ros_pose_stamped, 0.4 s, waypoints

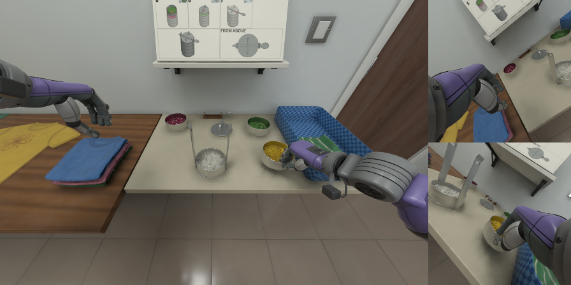R 495 -234 872, 32 13 -94, 88 32 35, 0, tips 16 40 124, 21 53 126, 3 50 123, -12 53 122. L 468 274 1042, 14 -2 -99, -99 9 -14, 24, tips 15 -28 124, 21 -66 125, 4 -66 125, -12 -67 121. Base. Head 0 42. Camera 191 0 1242, 74 0 -67, 0 -100 0
right_pose: {position: {x: 0.4953, y: -0.2339, z: 0.8722}, orientation: {x: 0.563, y: 0.808, z: 0.147, w: 0.098}}
right_gripper: {position: 0.0000}
right_thumb: {thumb_x: 0.0164, thumb_y: 0.0400, thumb_z: 0.1236}
right_index: {index_x: 0.0211, index_y: 0.0527, index_z: 0.1260}
right_middle: {middle_x: 0.0026, middle_y: 0.0503, middle_z: 0.1232}
right_ring: {ring_x: -0.0121, ring_y: 0.0528, ring_z: 0.1217}
left_pose: {position: {x: 0.4678, y: 0.2735, z: 1.0419}, orientation: {x: -0.674, y: 0.736, z: -0.052, w: 0.045}}
left_gripper: {position: 0.0237}
left_thumb: {thumb_x: 0.0152, thumb_y: -0.0275, thumb_z: 0.1240}
left_index: {index_x: 0.0213, index_y: -0.0665, index_z: 0.1251}
left_middle: {middle_x: 0.0041, middle_y: -0.0660, middle_z: 0.1252}
left_ring: {ring_x: -0.0123, ring_y: -0.0668, ring_z: 0.1214}
base: {forward: 0.0000, left: 0.0000, turn_left: 0.000}
head: {pan: 0.002, tilt: 0.734}

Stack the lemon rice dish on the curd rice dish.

right_pose: {position: {x: 0.5039, y: -0.1650, z: 1.0239}, orientation: {x: 0.565, y: 0.804, z: 0.152, w: 0.106}}
right_thumb: {thumb_x: 0.0205, thumb_y: 0.0791, thumb_z: 0.0996}
right_index: {index_x: 0.0183, index_y: 0.0253, index_z: 0.1110}
right_middle: {middle_x: 0.0052, middle_y: 0.0429, middle_z: 0.1189}
right_ring: {ring_x: -0.0114, ring_y: 0.0472, ring_z: 0.1193}
left_pose: {position: {x: 0.4680, y: 0.2738, z: 1.0418}, orientation: {x: -0.674, y: 0.736, z: -0.052, w: 0.045}}
left_gripper: {position: 0.0240}
left_thumb: {thumb_x: 0.0153, thumb_y: -0.0273, thumb_z: 0.1241}
left_middle: {middle_x: 0.0036, middle_y: -0.0663, middle_z: 0.1248}
left_ring: {ring_x: -0.0122, ring_y: -0.0670, ring_z: 0.1214}
base: {forward: 0.0000, left: -0.0001, turn_left: 0.000}
